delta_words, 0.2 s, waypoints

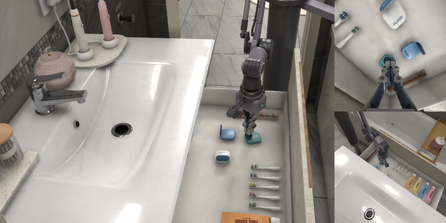R 183 822 886, 1 100 6, -68 -3 74, 0. Camera 875, -6 64 77, 100 9 0

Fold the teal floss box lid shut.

R right 10 down 10 away 1 tipaway 0
